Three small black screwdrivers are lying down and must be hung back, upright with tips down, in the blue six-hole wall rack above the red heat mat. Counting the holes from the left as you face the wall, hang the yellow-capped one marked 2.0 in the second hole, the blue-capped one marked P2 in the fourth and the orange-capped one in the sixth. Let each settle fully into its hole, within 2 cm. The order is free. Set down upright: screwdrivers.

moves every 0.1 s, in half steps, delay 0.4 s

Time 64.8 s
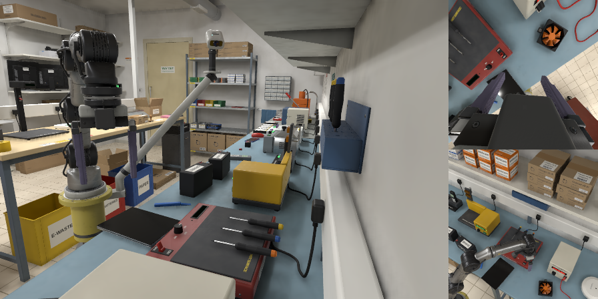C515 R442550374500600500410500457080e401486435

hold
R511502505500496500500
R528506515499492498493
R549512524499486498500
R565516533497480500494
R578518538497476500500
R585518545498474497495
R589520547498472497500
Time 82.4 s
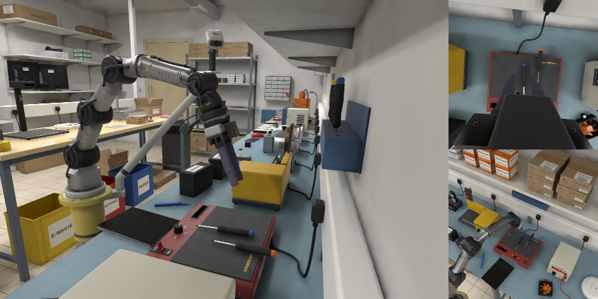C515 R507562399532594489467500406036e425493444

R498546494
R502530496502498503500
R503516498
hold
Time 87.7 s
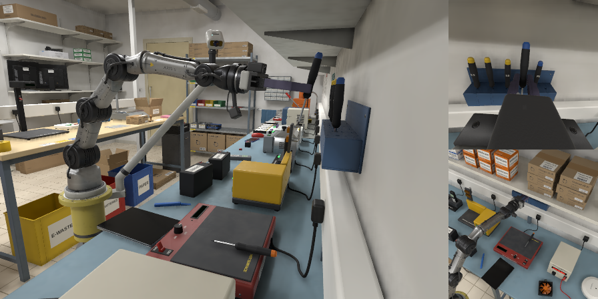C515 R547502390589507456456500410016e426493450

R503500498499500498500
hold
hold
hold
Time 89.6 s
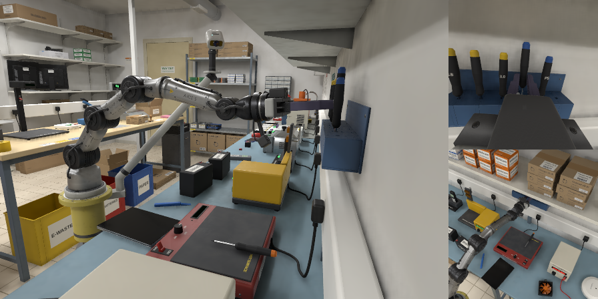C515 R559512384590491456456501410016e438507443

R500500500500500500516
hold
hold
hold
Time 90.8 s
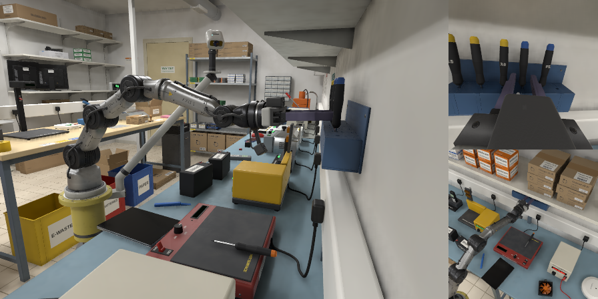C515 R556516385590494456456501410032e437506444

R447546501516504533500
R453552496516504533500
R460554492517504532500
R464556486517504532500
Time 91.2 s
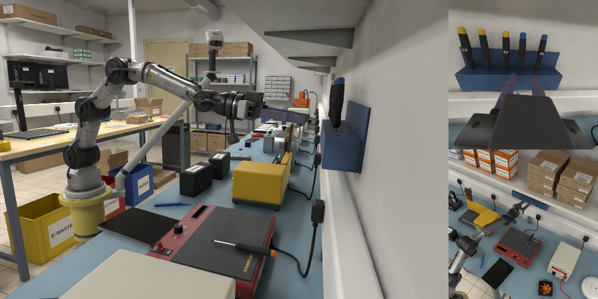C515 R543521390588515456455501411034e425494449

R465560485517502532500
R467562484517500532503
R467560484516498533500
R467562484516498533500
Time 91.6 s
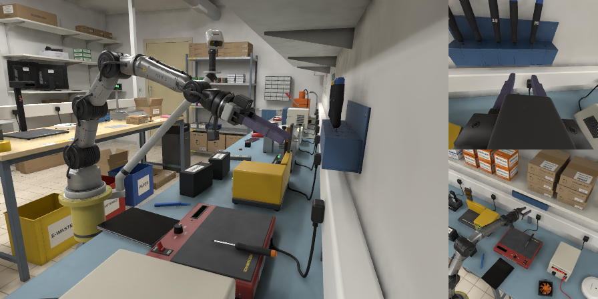C515 R533532389580541457452501412035e420490450

R468558486516496530500
R468558486516492530500
R469558487515488531500
R471558486515488531500
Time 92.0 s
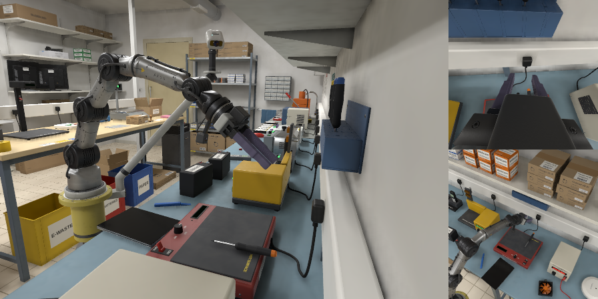C515 R525546386567565464453500412038e421492446

R473560490512488531500
R474560491512490531503
R475560493513490532500
R478560493512492531500
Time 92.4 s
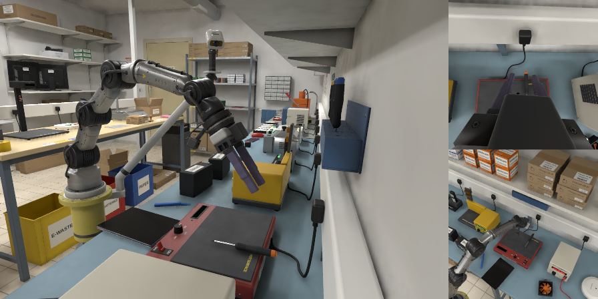C515 R518558383552582477459500409038e426497440

R485556496510496528500
R491550501507498524500
R495538503505500518500
R497524502504500512500
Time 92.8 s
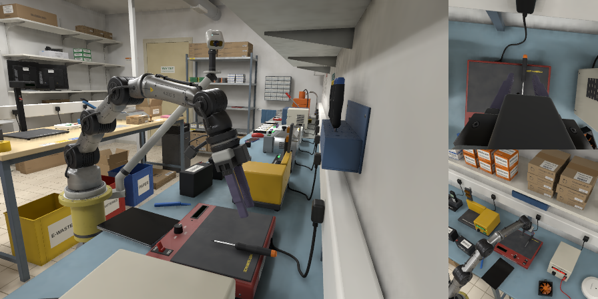C515 R513572381532594489466500406041e433508432

R497512500
hold
hold
hold
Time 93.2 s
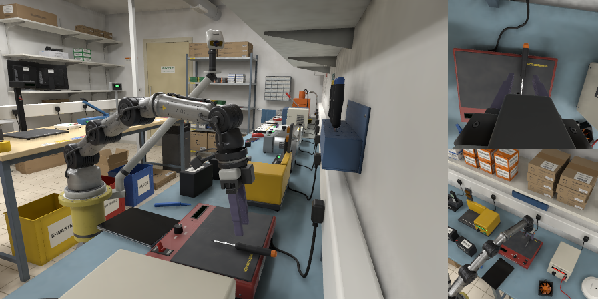C515 R511581381516599494467500406041e441521427

R504518499
R506536498
R505544497500502500500
R507538495
R503532498
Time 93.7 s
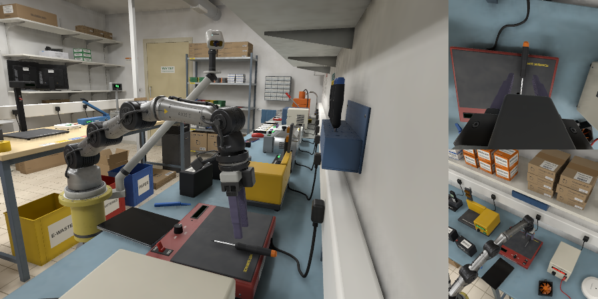C515 R510582381515599494467500405041e442523427

R502522499
R502510499
hold
hold
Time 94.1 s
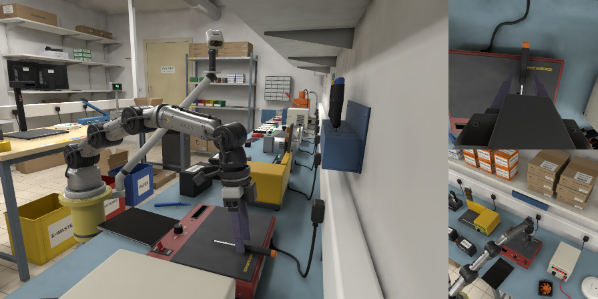C515 R512591380515599494467500406041e443526426

R500500500500500500460
hold
hold
hold
hold
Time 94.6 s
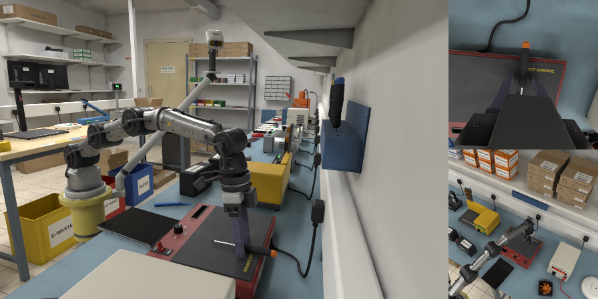C515 R512593380515599494467500406041e443527426

hold
hold
hold
R502478499498500494500
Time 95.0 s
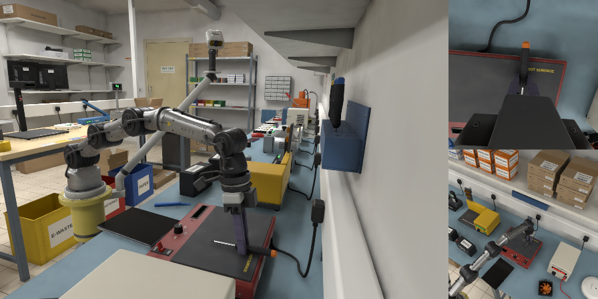C515 R512593380515599494467500406016e443527426

R504454499496500488500
R506432498493500480500
R508418497492500474500
R513406494488500469500
R517406493489500466500
R516408491488500465500
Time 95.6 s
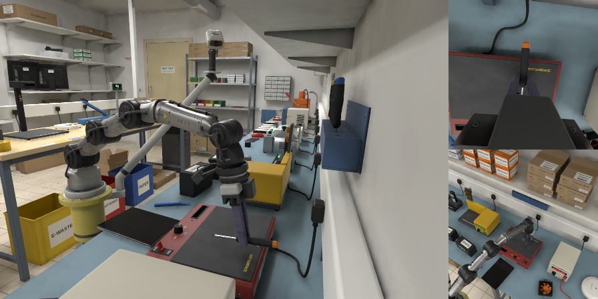C515 R513587380521598492467500406016e441522427

R516410491488500465500
R518414490489500466500
R518416490489500466500
R518416490488500465500
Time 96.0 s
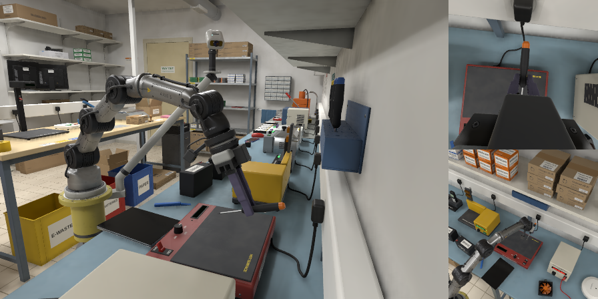C515 R516567378544589484467500406016e432507432

R518416490488500465500
R519418492488500465500
R519418492488500465500
R518416490488500465500
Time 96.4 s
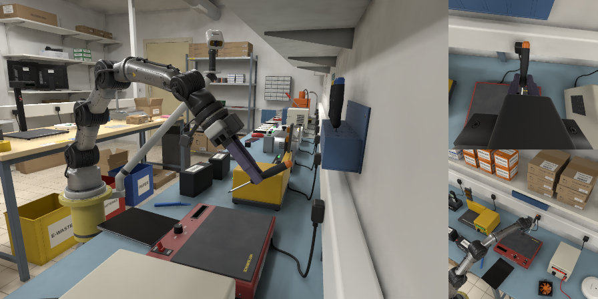C515 R519548376565572477466500406016e423497436

R519416489488500465500e488490504
R524422488489500466500
R530428487489500466500
R537430486488498465500
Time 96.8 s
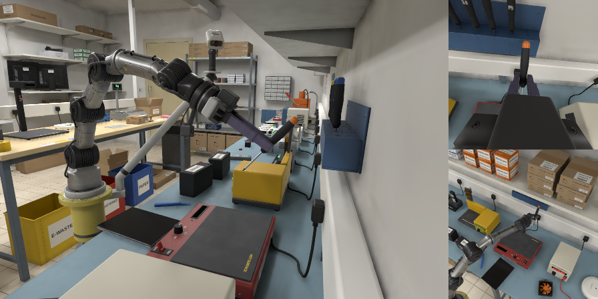C515 R523532375580553472466500406016e417492439

R545438483488500465500
R556448478488500465500
R566458476488500465500
R569472476488500469500
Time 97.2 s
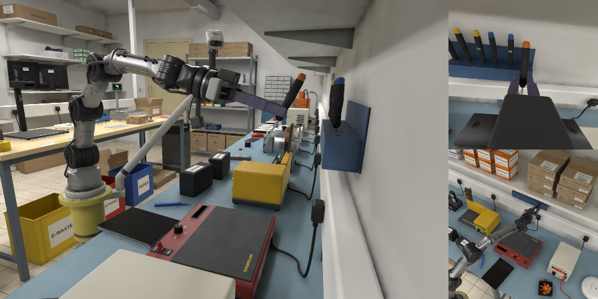C515 R529512371591525468466500406016e416493439

R563484478490500475500
R549492483493500480500
R534494489495500486500
R517498496
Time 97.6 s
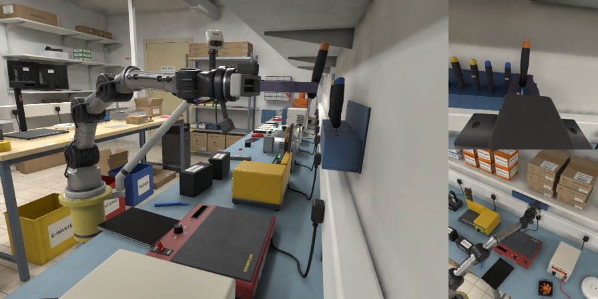C515 R542502367594498467467500406016e424506434

hold
R500500500
hold
hold
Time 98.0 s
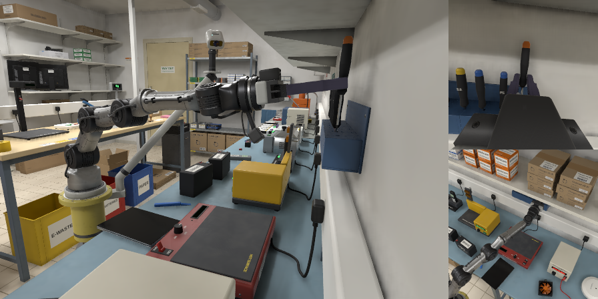C515 R551500363593485467467500406016e435522428

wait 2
R500506500502500499500
R500514497
R502516499e500502500
R500520500
R500526500
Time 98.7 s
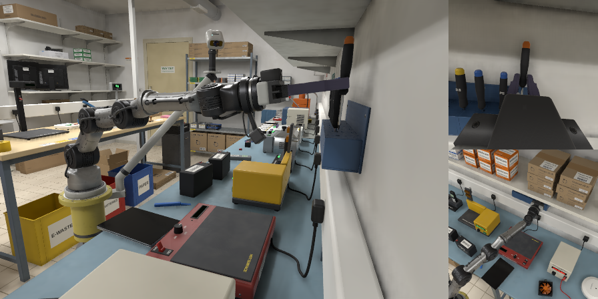C515 R551500363593485467467500406016e436523428

R500534500e498508501
R500540500e497504502
R500542500e498510501
R500538500e498514501
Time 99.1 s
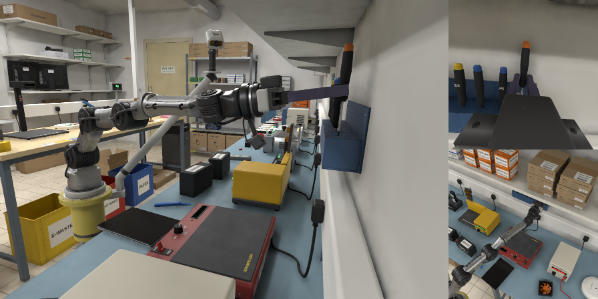C515 R551504363593485467467501406016e436524428

R500526500e498510501
R500514500
hold
hold
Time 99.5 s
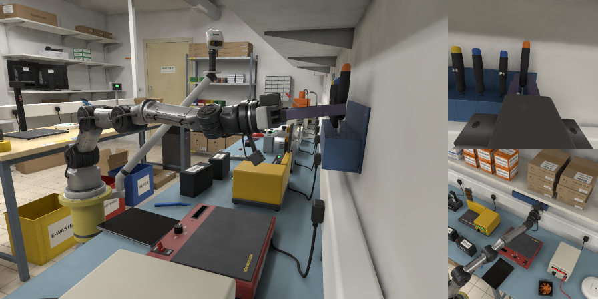C515 R551512363593485467466501406016e435526428

hold
R500500500500500500516
hold
hold
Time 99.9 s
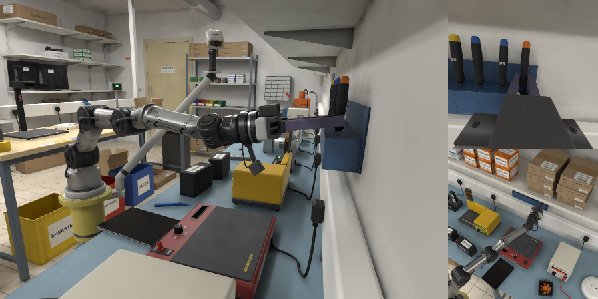C515 R551516363593485467467500406016e435528428

hold
R498500501
R482500505
R462500512
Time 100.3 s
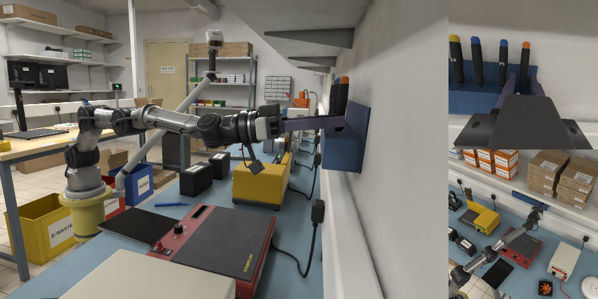C515 R551516363593485467467500406032e435528428

R442500521
R428500526
R424500527
R427500524
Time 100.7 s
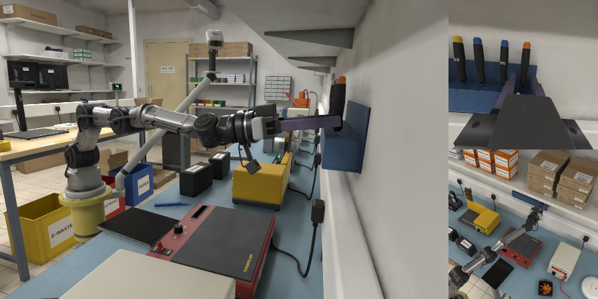C515 R549516364593484467466501406032e434527429

R442500521
R459502514
R480502507
hold
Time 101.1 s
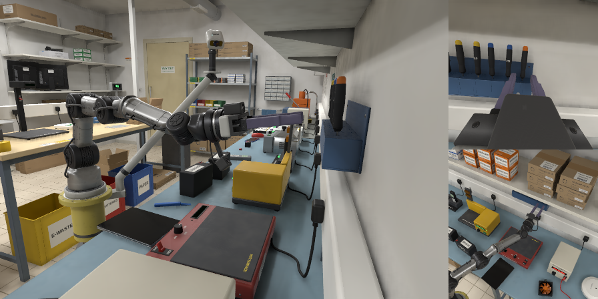C515 R533516370593484467466501406032e421521436

hold
hold
hold
hold
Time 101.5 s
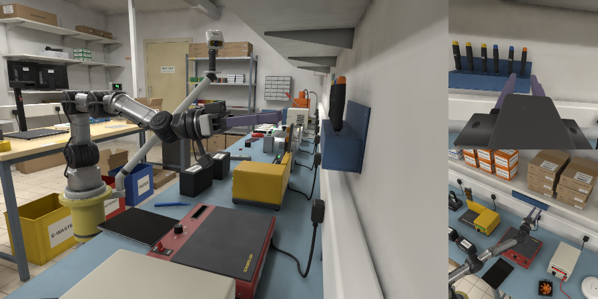C515 R525516372593484467466500406032e413518441

hold
hold
hold
hold
